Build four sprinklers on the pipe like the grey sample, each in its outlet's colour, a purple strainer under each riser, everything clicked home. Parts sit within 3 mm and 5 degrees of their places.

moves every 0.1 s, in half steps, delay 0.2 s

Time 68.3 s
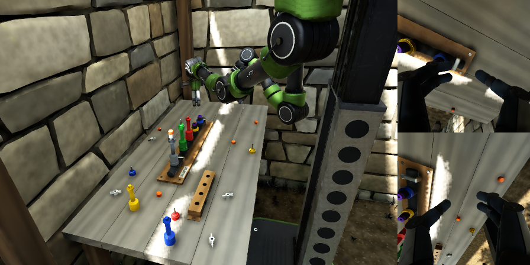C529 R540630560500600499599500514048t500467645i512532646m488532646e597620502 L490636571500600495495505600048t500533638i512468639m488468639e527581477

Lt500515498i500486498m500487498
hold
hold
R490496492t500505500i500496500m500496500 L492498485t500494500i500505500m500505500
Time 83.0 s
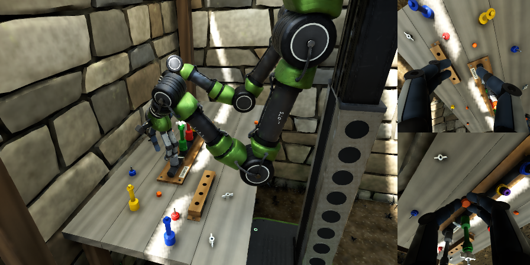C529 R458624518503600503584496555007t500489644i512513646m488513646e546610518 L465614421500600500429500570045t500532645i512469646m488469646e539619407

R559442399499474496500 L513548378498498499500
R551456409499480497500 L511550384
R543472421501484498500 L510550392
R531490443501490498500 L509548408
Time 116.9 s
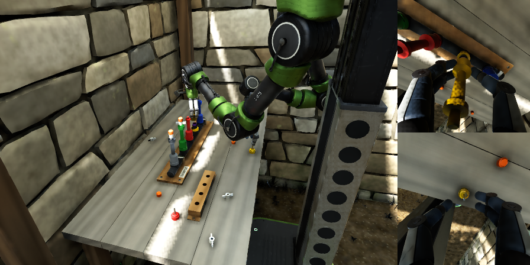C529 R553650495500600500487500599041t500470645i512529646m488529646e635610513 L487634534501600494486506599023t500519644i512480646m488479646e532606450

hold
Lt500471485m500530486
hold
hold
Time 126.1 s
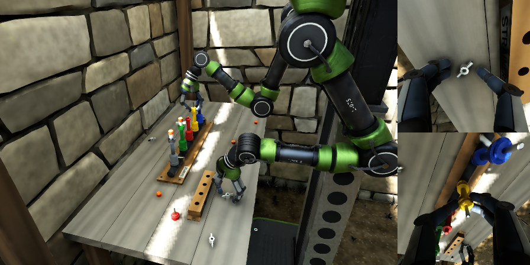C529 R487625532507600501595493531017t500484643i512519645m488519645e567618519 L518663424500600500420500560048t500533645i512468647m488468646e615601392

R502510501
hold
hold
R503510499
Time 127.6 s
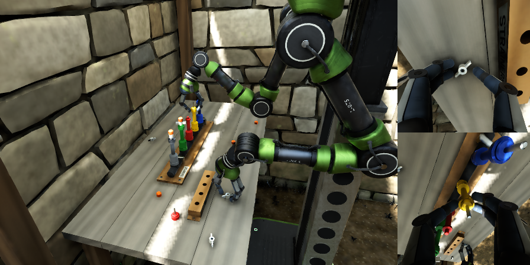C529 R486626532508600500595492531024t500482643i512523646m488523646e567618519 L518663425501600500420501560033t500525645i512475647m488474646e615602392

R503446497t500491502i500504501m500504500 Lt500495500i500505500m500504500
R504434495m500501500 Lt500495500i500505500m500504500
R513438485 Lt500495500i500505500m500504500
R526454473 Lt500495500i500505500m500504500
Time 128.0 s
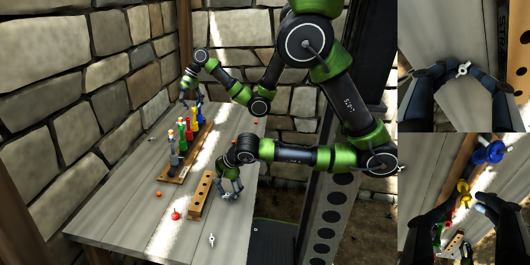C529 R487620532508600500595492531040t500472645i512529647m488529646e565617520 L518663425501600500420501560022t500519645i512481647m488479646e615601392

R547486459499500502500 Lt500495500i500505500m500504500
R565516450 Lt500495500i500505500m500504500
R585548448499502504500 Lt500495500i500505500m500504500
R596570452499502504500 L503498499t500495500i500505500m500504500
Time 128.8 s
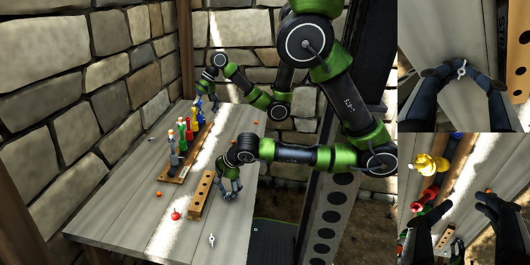C529 R507625519505600500595495531041t500471645i512529647m488529646e584621514 L518662425500600500420500560007t500511646i512490647m488484647e615601392

R607592487 L458442549500506500500t500491497i500504497m500506498
R602588492499500504500 L445440572500514500500t500494498i500505498m500505499
R582582493501500503500 L441440590500522500500t500494498i500506498m500506498
R560578497501500503500 L441438603500528500500
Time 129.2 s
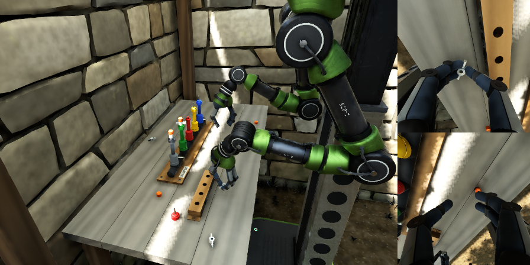C529 R525641516502600499595498531041t500471645i512529647m488529646e615618508 L513654430500600500421500561005t500510645i512491646m488484646e609605389

R534566499 L447438609500532500500
R516552501 L452438613499536497500t500493497m500506498
R506530502 L458438615499538497500
L462436616499542497500
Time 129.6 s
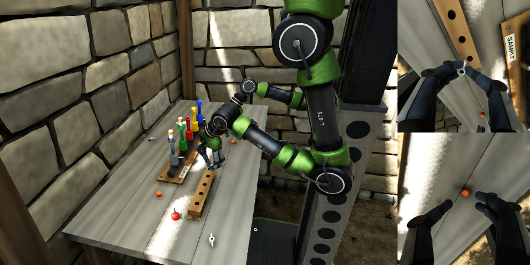C529 R534653516501600500595499532041t500471645i512529647m488529646e633610503 L503643446500600499432500573005t500510645i512491646m488485646e587615390

R500504500 L467434618500542500500m500507498
L472434617500544500500
L476436618500544500500t500493497
L478436619499544497500
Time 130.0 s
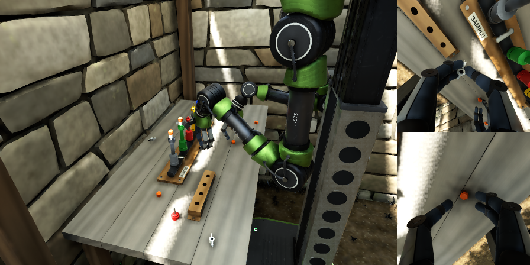C529 R534656516501600500595499531041t500471645i512529647m488529646e635610503 L497633466501600498451502587005t500510645i512491646m488485646e565621402

L479436620499544497500i500506498
L481438620500544500500t500492497
L485440621500542500500m500508498
L487442622500540500500
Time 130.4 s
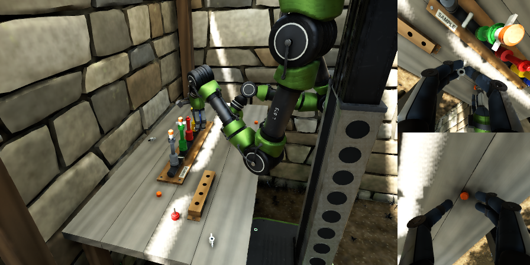C529 R534656516501600500595499531041t500471645i512529647m488529646e634610503 L493622486501600497475504597005t500510645i512491646m488485647e546619420

L488446625500536500500m500508497
L488452625500532500500
L491462623500528500500
L491470617500524500500
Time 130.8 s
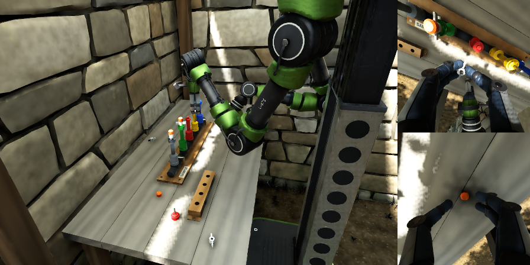C529 R534656516501600500595499531041t500471645i512529647m488529646e634610503 L490613507500600496497504600004t500510645i512491647m488485647e534612438

L491484602502518501500
L493494586
L493506559
L496512537502502501500
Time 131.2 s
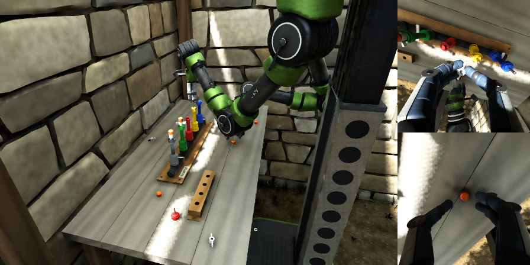C529 R534656516501600500595499531041t500471645i512529647m488529646e635610503 L488609526500600495511505599004t500510645i512491647m488485646e527603452

L499512516
hold
hold
hold
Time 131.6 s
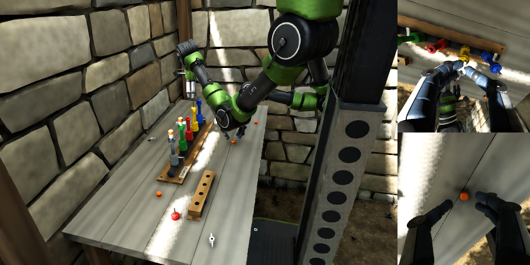C529 R534656516501600500595499531041t500471645i512529647m488529646e635610503 L487611533499600495512505599004t500510645i512491647m488485646e526600457

hold
hold
L501498496
L502498494
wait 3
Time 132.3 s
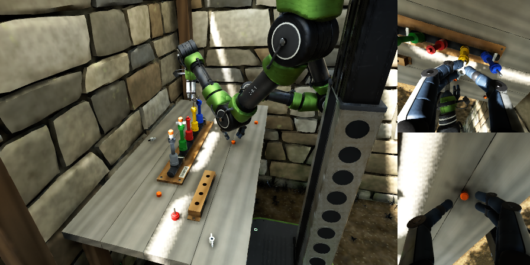C529 R534656516501600500595499531041t500471645i512529647m488529646e635610503 L487611533499600496512504599004t500510645i512491647m488485646e526600457

R501516498t500503500i500496500m500496500 L500504500
R501534498t500504500i500495500m500495500 L499510502
R503540499i500495500 L499516502
R503534499t500501500i500499500m500499500 L500522500
R503520499t500504499i500497499m500497499 L501530496
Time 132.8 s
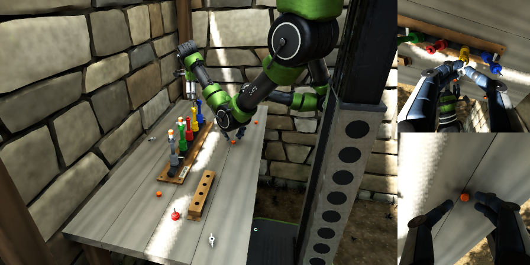C529 R534659516501600500595499531036t500473645i512526647m488526646e635610503 L487612533499600496512504599004t500510645i512491647m488485646e526600457

Rt500500501i500499500m500499500 L501536496
Rt500503499i500497499m500497499 L501534496
R501500496t500506499i500494499m500495499 L501524496
Rt500501500i500499500m500500501 L501512498
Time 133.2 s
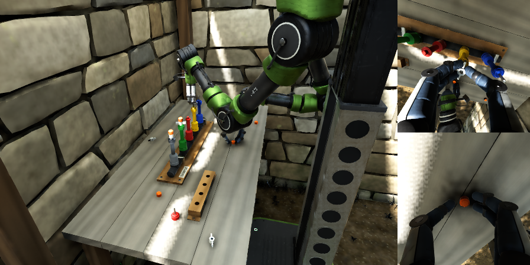C529 R534663516501600500595499531030t500476645i512523646m488523646e635609503 L487616533499600496512504599004t500510645i512491647m488485646e527601455

Rt500503500i500498500m500498500
Rt500497501i500503501m500502501
hold
hold
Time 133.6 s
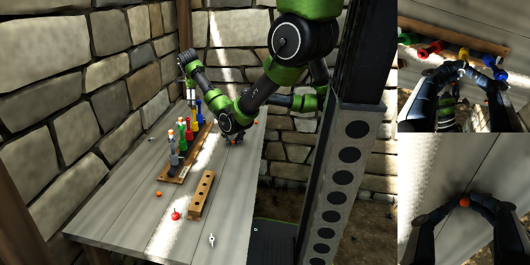C529 R534663516501600500595499531025t500478645i512520646m488521646e635609503 L487620533499600496512504599004t500510645i512491646m488485646e528602454

Rt500504500i500496500m500496500 Lt500496498i500503499m500504498
Rt500504500 Lt500499500i500501500m500501500
Ri500495500m500495500 Lt500502500i500498500m500499500
Rt500504500i500495500m500495500 Lt500503500i500497500m500497500
Ri500496500m500496500 Lt500504500i500496500m500496500
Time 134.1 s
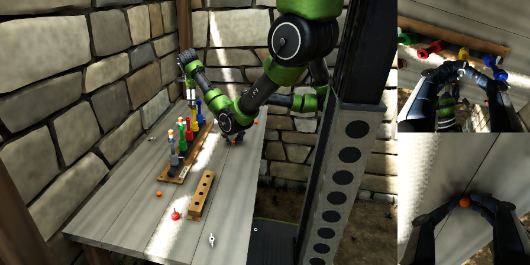C529 R534663516501600500595499531023t500479645i512520646m488520646e635609503 L487620533499600496512504599005t500510645i512491647m488485646e528602454

Rt500504500i500495500m500495500 Lt500509500i500490500m500492500
Rt500504500i500495500m500495500 Lt500516500i500483500m500485500
Rt500504500i500495500m500495500 Lm500489500
Rt500499500i500499500m500499500 Lm500495500
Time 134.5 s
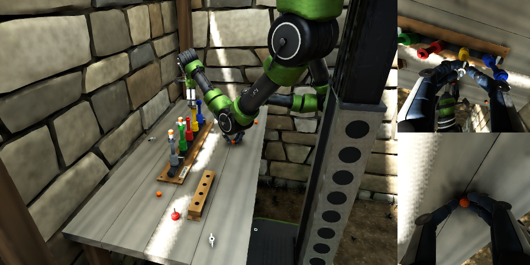C529 R534663516501600500595499531014t500483645i512515646m488515646e635609503 L487620533499600496512504599014t500515646i512487647m488480647e528602454

Rt500507497i500495498m500495498
Rt500515493i500489495m500489495
Rt500521490i500485493m500485493 Lm500501500
Rt500519491i500485493m500485493
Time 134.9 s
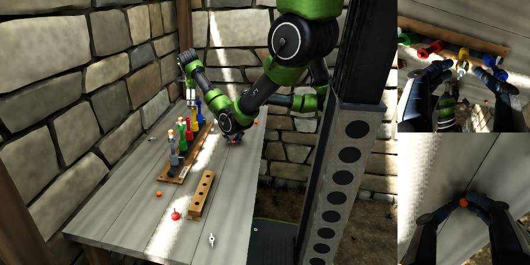C529 R534663516501600500595499531011t500484645i512513647m488512647e635609503 L487620533499600496512504599040t500529646i512472647m488471647e528602454

Ri500484493m500484493
Rt500517492 L503492497
L503478497
L502460494
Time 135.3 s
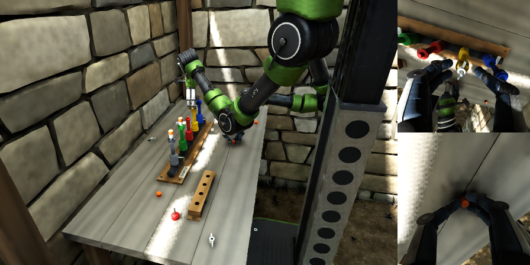C529 R534663516501600500595499531007t500487644i512512646m488512646e635609503 L487620533499600496512504599040t500529646i512472647m488472647e528602454

L504444489
R501490498 L506440470
R500476500 L509446448
R499456502 L512466420
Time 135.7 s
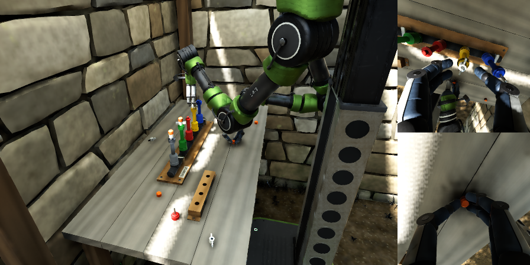C529 R534663516501600500595499531007t500487644i512512646m488511646e635609503 L487615533499600496512504599040t500529646i512472647m488472647e527601455

R496438507 L512486392500498500500
R485420514 L510506373500496500500
R469408523501504498500 L507522363500494500500
R446402522501506498500 L503532362501492498500
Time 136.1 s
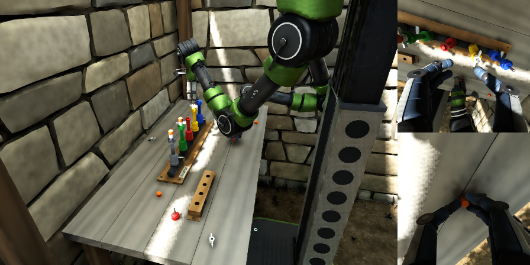C529 R534658517501600500595500531007t500487644i512512646m488511646e634610502 L489608522499600496512504599040t500529646i512472647m488472647e527604451

R424402513501508496500 L499540363501490498500
R406406498501508496500 L494542365501486498500
R397410487 L494544365500484500500
R392412481501502496500 L492544365500482500500
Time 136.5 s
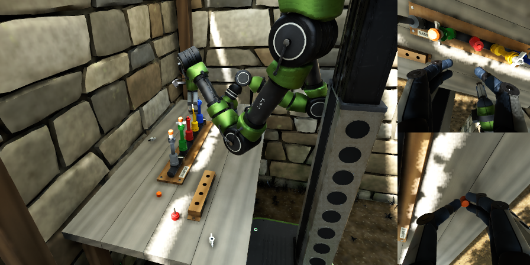C529 R527642520501600500596499529007t500487644i512512646m488511646e621616505 L489612499499600497508503600040t500529646i512472647m488472647e533613436

R392414481501496496500 L490544364500478500500
R392414488501492496500 L488544365500476500500
R396414502501488496500t500516493i500483492 L485544367502474501500
R405418519501486498500 L483542368502474501500
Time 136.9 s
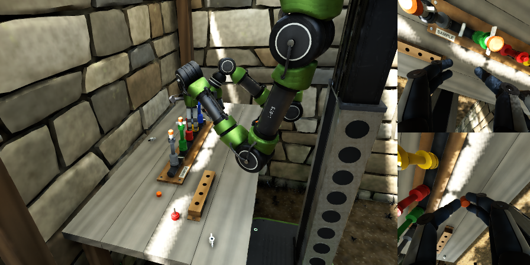C529 R509627518504600501596496527007t500487644i512512646m488511646e593621512 L488620477500600498497502600040t500529646i512472647m488472647e541619420

R420428543501484498500 L481540367500472500500
R441444558501486498500 L478536369500474500500
R462462570501488498500 L476534368499476502500
R481482563 L474532367499480502500
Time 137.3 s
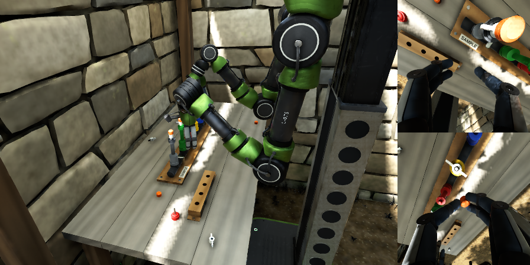C529 R492614520506600501594494534007t500487644i512512646m488511646e566618516 L485627455500600500482500598040t500529646i512472647m488472647e553621410

R493500546 L472530367499486502500
R500508525 L469528365
R501508511 L464528366
L464530374
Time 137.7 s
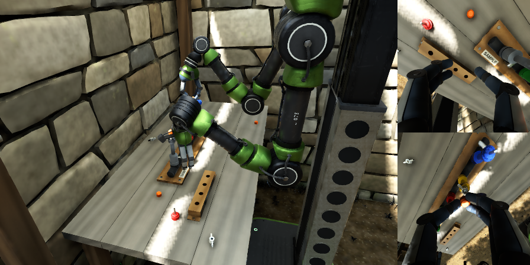C529 R487610531507600502592493539007t500487644i512512646m488511646e558615521 L480633433500600501470499595040t500529646i512472647m488472647e559621407

L466536388
L472546413
L480556439
L489558465
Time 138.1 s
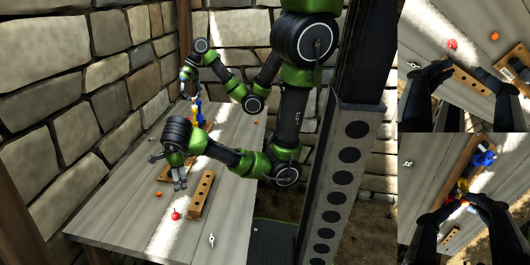C529 R487611532507600502592493539007t500487644i512512646m488511646e558615522 L474638411500600501469499595040t500529646i512472647m488472647e556621406

L496554482
L499540491
hold
L502508501
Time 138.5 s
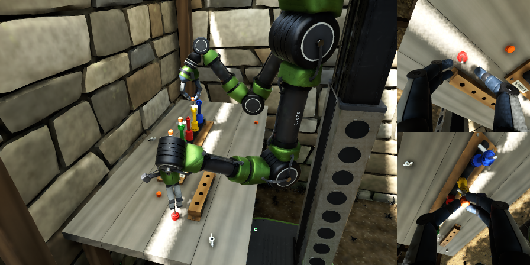C529 R487611532506600502592493539007t500487644i512512646m488511646e558615522 L471648403500600501469500595040t500529646i512472647m488472647e556621406

hold
hold
hold
hold
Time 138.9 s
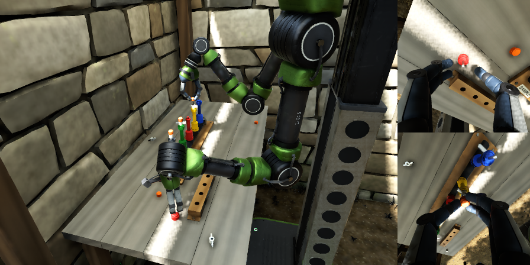C529 R487611532506600502592493539007t500487644i512512646m488511646e558615522 L471651403500600500469500595040t500529646i512472647m488472647e557621406

hold
R504498501
L501498503
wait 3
R504506501504498501500 L503516499
R504514499506498502500 L503536499
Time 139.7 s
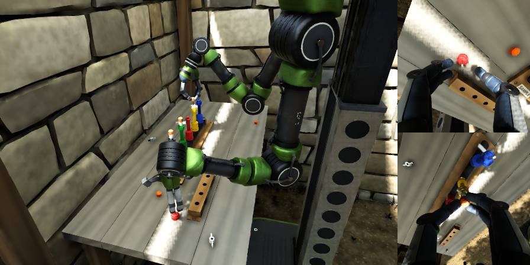C529 R487611532506600502592493539007t500487644i512512646m488511646e558615522 L471651403500600500469500595040t500529646i512472647m488472647e557621406

R504520499 L504556499
R503524499 L504562501
R502520501 L504554501
R502516501 L502540501
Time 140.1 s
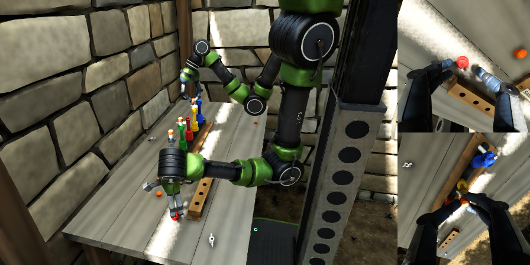C529 R487613532506600504591493540007t500487644i512512646m488511646e560616521 L471657403500600500469500595040t500529646i512472647m488472647e558621406

L500522500
R502504501
hold
hold
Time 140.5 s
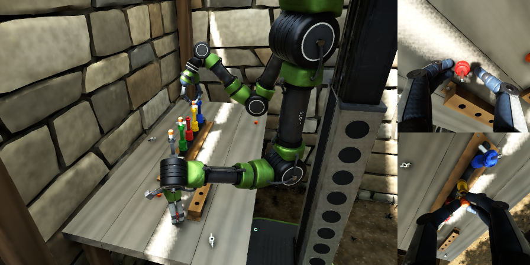C529 R487615532506600505591493540007t500487644i512512646m488511646e562616520 L471663403500600500469500595040t500529646i512472647m488472647e560621407

R502502501t500508497i500491497m500492497
R504500501t500499500i500499500m500499500
R504498501t500499500i500501500m500501500 Lm500501500
Rt500498500i500503500m500503500
R502500501t500497500i500504500m500504500
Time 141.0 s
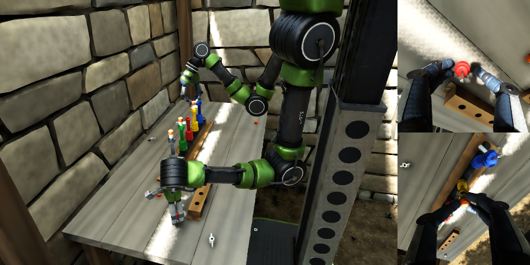C529 R487615532506600505591493540009t500486644i512512646m488512646e562616520 L471663403500600500469500595040t500529646i512472647m488472647e560621407

Rt500492500i500510500m500510500
Rt500481501i500519500m500521500
Rt500486501i500516500m500517500
Ri500510500m500510500
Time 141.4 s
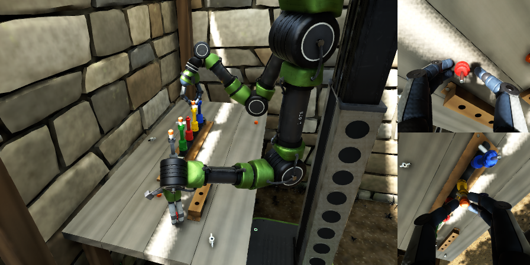C529 R487615532506600505591493540017t500482644i512516646m488516646e562616520 L471663403500600500469500595040t500529646i512472647m488472647e560621407

Rt500497500m500503500
R502502501499498502500
R504508501499498504500
R504522501496500507500
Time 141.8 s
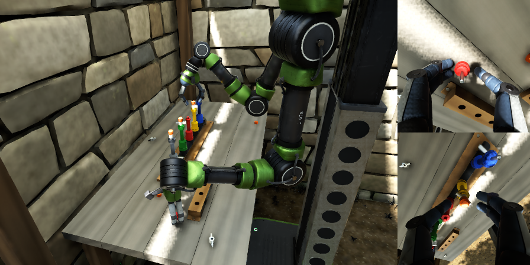C529 R487615532506600505591493540046t500468645i512531646m488532646e562616520 L471663403500600500469500595040t500529646i512472647m488472647e560621407

R506536502493500508500
R506554502493500508500
R506568502494500506500
R504576501
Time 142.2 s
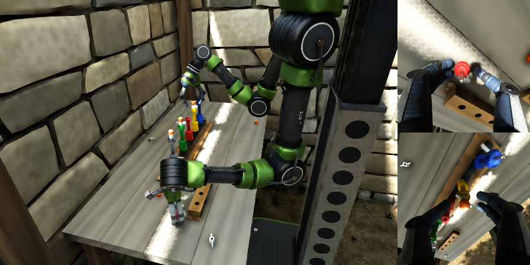C529 R487618532503600503591496540047t500467645i512532646m488532646e566617520 L471663403500600500469500595040t500529646i512472647m488472647e560621407

R502576501
R502564501
R502552501
R502538501
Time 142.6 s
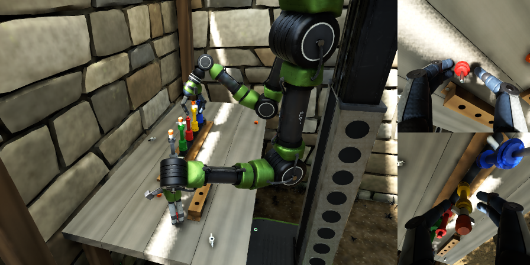C529 R488630533500600500591500541047t500467645i512532646m488532646e574620518 L471663403500600500469500595040t500529646i512472647m488472647e560621407

R503530499
R503526499
R503526499
R504530499
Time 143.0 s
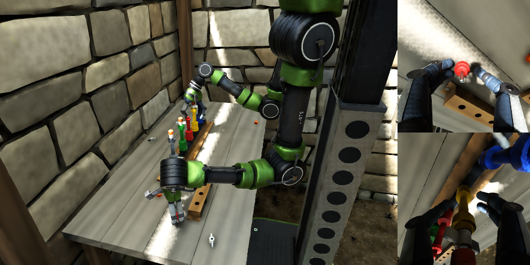C529 R488638533500600500591500540047t500467645i512532646m488532646e578620517 L471663403500600500469500595040t500529646i512472647m488472647e560621407

R504532501
hold
R504532501
Lm500499500
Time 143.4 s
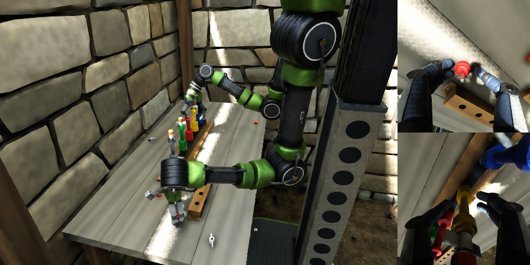C529 R487639533499600500591501541047t500467645i512532646m488532646e578620517 L472663403500600500469500595040t500529646i512472647m488472647e560621407

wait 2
R506496500 Lt500495500i500505500m500505500
R506462500 Lm500505500
R502430501 Lt500495500i500505500
R500406500 Lt500495500i500505500m500505500
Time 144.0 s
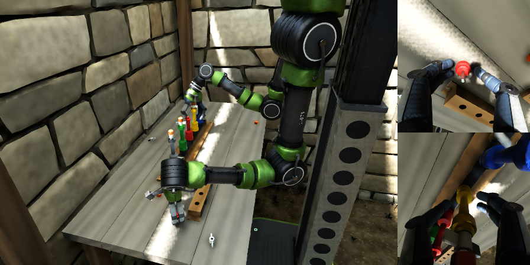C529 R488638533500600500591500541047t500467645i512532646m488532646e578620517 L472663403500600500469500595036t500527646i512474647m488474647e560621407

R503392499 Lt500495500i500505500m500505500
R508390496 Lt500495500i500505500m500505500
R519400494 Lt500495500i500505500m500505500
R535420490 Lt500499500i500505500m500505500
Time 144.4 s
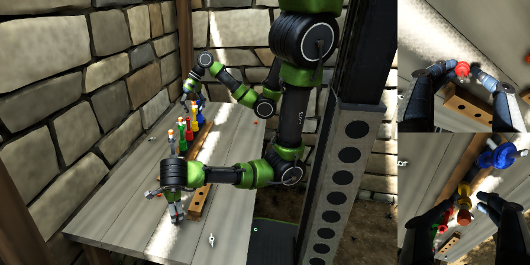C529 R488623533500600500591500541047t500467645i512532646m488532646e572619519 L471663403500600500469500595024t500521646i512479647m488480647e560621407

R558448492500498500500 Lt500493497i500505498m500505498
R575474495500496500500 L503498499t500480491i500514494m500514494
R594510502500492500500 L502486501t500469483i500523489m500523489
R603538507501490498500 L503472503t500467481i500526488m500526488
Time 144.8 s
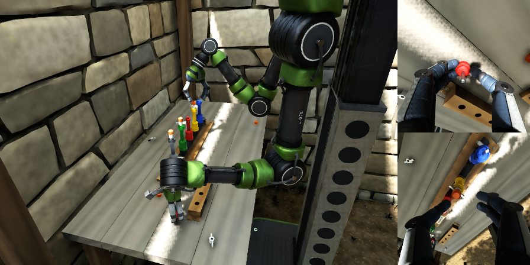C529 R494611531499600500591500541047t500467645i512532646m488532646e566617521 L471663403500600500469500595020t500520645i512482647m488482647e560621407

R604562511501484498500 L501456515t500469483
R597572511500482500500 L503448530m500527488
R584570507500482500500 L506444557498502499500
R569564502500484500500 L515446581
